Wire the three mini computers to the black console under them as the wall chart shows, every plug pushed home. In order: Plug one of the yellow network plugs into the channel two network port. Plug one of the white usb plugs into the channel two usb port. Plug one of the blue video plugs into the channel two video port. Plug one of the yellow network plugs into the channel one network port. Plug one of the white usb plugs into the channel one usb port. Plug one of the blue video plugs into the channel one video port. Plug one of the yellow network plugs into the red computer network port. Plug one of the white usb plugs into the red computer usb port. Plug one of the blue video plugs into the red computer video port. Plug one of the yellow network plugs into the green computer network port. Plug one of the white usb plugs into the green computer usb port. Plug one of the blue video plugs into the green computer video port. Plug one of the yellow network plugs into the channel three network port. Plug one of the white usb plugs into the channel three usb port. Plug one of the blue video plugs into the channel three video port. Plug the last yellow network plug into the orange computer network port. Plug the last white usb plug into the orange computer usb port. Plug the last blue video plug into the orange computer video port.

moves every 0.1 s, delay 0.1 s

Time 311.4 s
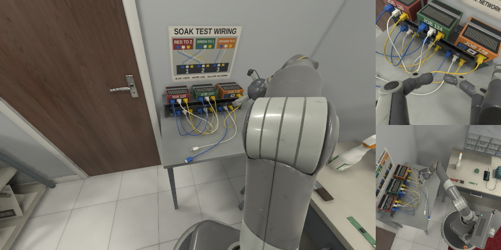C542 R571589401461577551575494566022t500477658i530625657m500521660r470625657e543533283 E517541

R468498465500483500500
R468499466499483500500
R467499467499483500500
R466500469500483499500
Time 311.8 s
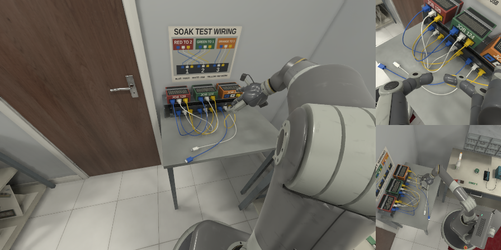C542 R557588386450576541556493583022t500477658i530625657m500521660r470625657e547528268 E517541

R464502470500483500500
R464503471500483500500
R464506472500484500500
R463509473500484500500
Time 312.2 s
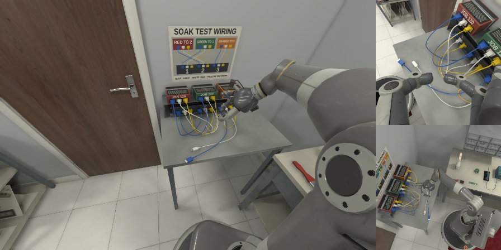C542 R540590373442576528533491594022t500477658i530625657m500521660r470625657e553525257 E517541

R465514477500483500500
R468521480500483500500
R473528484500484500500
R478534487500484500500
